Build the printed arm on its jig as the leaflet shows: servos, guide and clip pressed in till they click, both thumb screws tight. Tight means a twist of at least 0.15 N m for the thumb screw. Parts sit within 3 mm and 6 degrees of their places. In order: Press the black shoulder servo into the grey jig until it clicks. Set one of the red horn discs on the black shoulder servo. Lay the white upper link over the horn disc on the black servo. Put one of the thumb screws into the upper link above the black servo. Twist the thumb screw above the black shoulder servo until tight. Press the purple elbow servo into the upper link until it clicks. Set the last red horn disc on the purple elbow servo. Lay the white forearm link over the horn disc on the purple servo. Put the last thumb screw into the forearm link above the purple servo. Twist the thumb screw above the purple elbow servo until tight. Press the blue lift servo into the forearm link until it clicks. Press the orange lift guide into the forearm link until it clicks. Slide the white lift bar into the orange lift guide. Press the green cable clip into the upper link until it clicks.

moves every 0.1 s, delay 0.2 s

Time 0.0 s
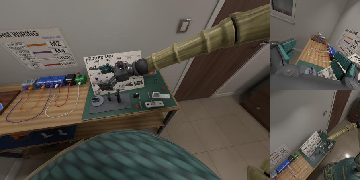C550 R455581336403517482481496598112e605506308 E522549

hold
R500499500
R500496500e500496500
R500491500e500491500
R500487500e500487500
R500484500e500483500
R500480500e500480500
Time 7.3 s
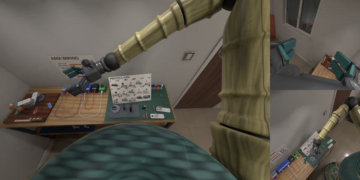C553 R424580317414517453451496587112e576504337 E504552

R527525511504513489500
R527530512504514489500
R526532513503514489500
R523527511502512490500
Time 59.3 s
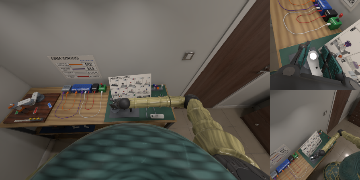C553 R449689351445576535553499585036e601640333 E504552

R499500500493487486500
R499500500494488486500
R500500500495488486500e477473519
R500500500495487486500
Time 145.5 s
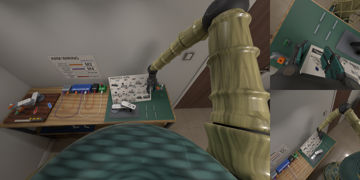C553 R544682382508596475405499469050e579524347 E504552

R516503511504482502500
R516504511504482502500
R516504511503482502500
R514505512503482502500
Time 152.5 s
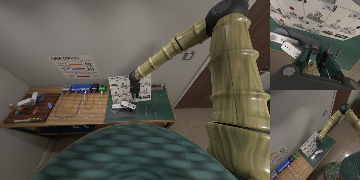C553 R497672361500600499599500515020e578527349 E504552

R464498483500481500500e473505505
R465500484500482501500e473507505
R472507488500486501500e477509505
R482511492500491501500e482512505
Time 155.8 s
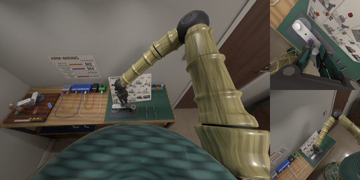C553 R475681351500600498585501553020e560537354 E504552

hold
hold
R500503500501522499500e495499500
R500503500501543499500
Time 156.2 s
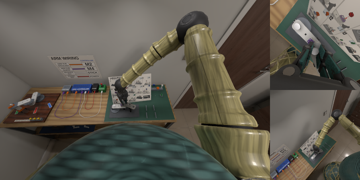C553 R475681351499600498585502553020e560537354 E504552

R500503500500550499500e489493498
R499503500500551499500
R499503500500551499500e486492497
R500503500500551499500
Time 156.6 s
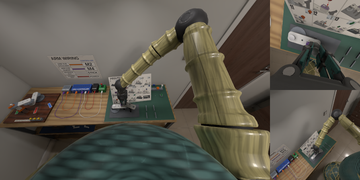C553 R475682351499600499599501486020e556534353 E504552

R500503499499551499500e487492497
R499503499499551499500e486492497
R499503500499552499500
R499503500499552499500e482490495
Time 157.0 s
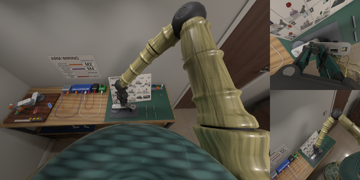C553 R475682351499600499562500421020e550529352 E504552

R499503499499551499500
R499503499499551499500e479489493
R499503499499551499500
R499503499499551499500e473488490
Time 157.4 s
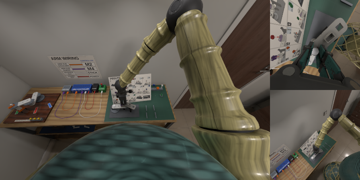C553 R475682351499600499489499401020e542523349 E504552

R499503499500551499500e472488489
R499502499500551499500
R499503499499552500500
R499503499499552500500
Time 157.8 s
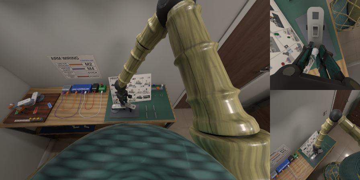C553 R475681351500600500423500436020e530516343 E504552

R499502499499551499500
R499502499499550499500e472494487
R499503500499549500500e483497492
R499503500500548500500e493500498
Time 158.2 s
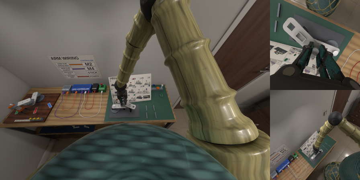C553 R476682351500600499400500508020e517511337 E504552

R499503500500547500500e499502501
R499503500499546500500e499502501
R498503500499547499500e499502501
R498503499500547499500e500503502
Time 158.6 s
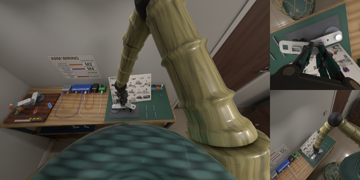C553 R475682351500600499429501571020e515511336 E504552

R499503499500547500500e500503502
R499503500499546500500e499502501
R498503500499541500500e497502500
R498503499500523500500
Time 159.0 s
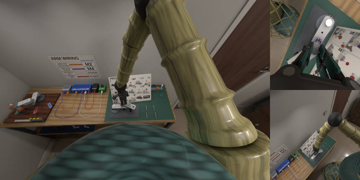C553 R475682351500600499492501600020e514511336 E504552

hold
R498503500499501500500
hold
hold
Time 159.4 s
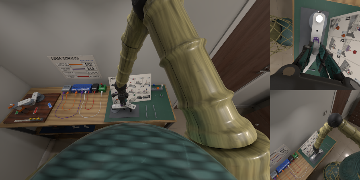C553 R475682351500600499512501599020e513511335 E504552

R499502499500500500515
R499501499500500500511
R499500500
R500498500500497500500
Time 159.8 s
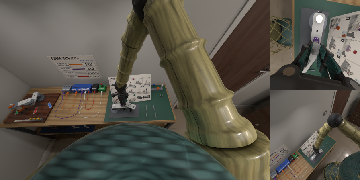C553 R475682351500600499512501599031e513511335 E504552

R501498500500478500500e518504509
R501499500500457501500
R501500501500447501500
R500501500500446501500e534514518
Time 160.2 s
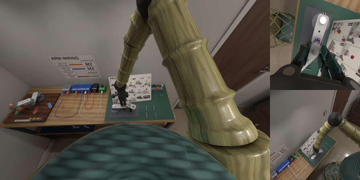C553 R476681351500600499479501598031e520512338 E504552

R499500499500446500500e537517519
R499500499500446500500
R500500500500446501500e531517514
R500500500500446501500e530518513
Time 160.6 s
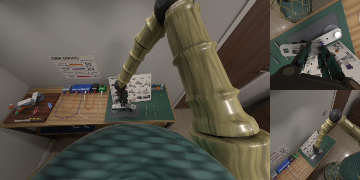C553 R475682351500600499414501551031e534519345 E504552

R501501500500447501500
R500501500500448501500e522515508
R499500500501449501500e520515507
R500500500501449500500
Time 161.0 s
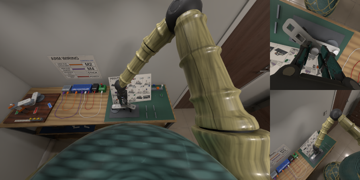C553 R475682351500600498404499472031e546526350 E504552

R501500500500448500500e515512506
R499500499500448501500e517514506
R500500500500449501500
R500500500500449500500e510509503
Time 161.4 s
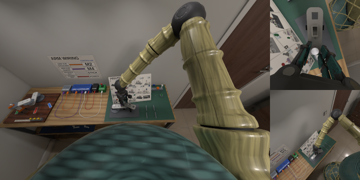C553 R475682351500600499452499412031e554532353 E504552

R499500500500448501500e510509503
R500500500501448501500e511510503
R500500500501448501500
R500500499500449500500e508510503
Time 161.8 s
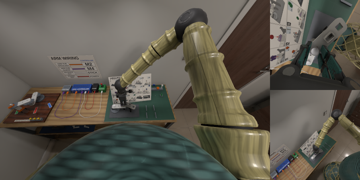C553 R475681351500600499528499404031e559536354 E504552

R500500500500449500500
R500500500500448501500e508508502
R500500500500448501500
R500500499500449501500e505506501
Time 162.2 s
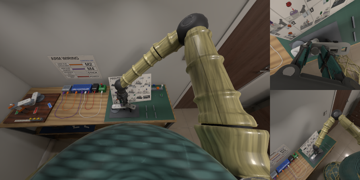C553 R475682351500600498588499452031e562540355 E504552

R500500499500448501500e505506501
R500500500501448501500e505506501
R500500501501448501500e504505501
R500500500500449500500e504505501
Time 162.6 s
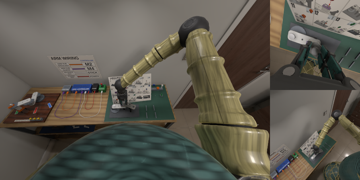C553 R475682351500600498596501529031e564542355 E504552

R500500500500449500500
R500500500500448501500e504504501
R499500500500451501500e505505501
R500500499500468500500
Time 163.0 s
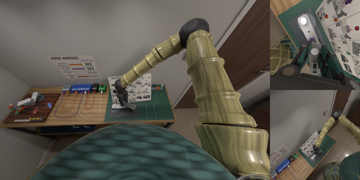C553 R475682351500600498547501588031e566543356 E504552

R500500499500488500500
hold
R500500500500500500487
hold
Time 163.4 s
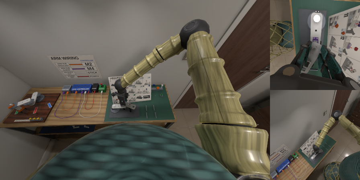C553 R475681351500600498520502598031e566544356 E504552

hold
R500500500500501500495
R500500500500503500500
R500500500500519500500e499500500
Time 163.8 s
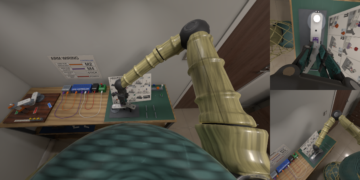C553 R475681351500600498521502598021e566544356 E504552

R500501500500538499500e497498500
R500501500500547499500e497498500
R500501500500550499500e498499500
R500502500500550499500
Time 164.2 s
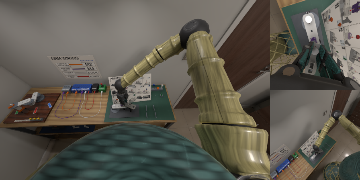C553 R475682351500600498563501577020e565543356 E504552

R500502500500549499500e493495499
R499502499500550499500e496498500
R499503500500550499500
R500503500499550499500e493495499
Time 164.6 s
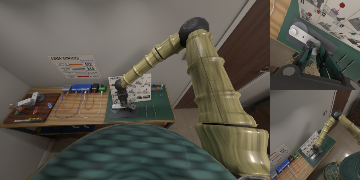C553 R475682351500600499599501513020e564542355 E504552

R500503500500549499500e494497499
R499503500500549499500
R499503500500550499500e492495499
R499503500500550499500
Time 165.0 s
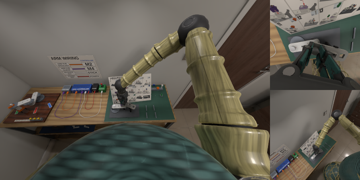C553 R475682351500600499581500441020e561539355 E504552

R499503500500550499500e492495499
R499503500499549500500
R499503500499549500500e493496499
R499503500500550499500e491495499
